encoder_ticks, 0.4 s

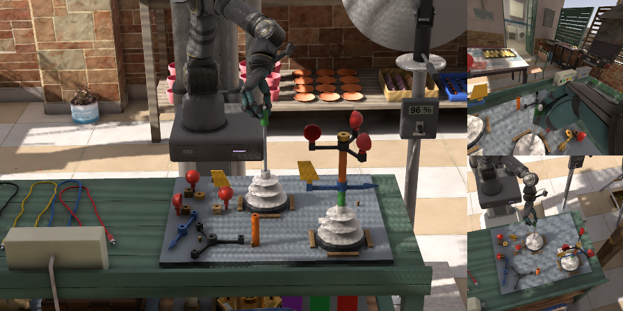R joints -9 8 26 94 -49 57 121, 526 188 1130, 44 32 -84, 57 -82 -1, 11, tips 12 26 105, 18 49 106, 4 48 105. Torso joints 531. Base. Camera 2282 200 1891, -89 -4 -45, -3 100 -3
1944,2135,2349,3117,1490,2697,3421,11,12,26,105,18,49,106,4,48,105,531,0,0,2048

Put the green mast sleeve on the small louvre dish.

1910,2203,2316,3266,1327,2581,3648,0,14,36,102,17,41,103,4,46,104,531,0,0,2048
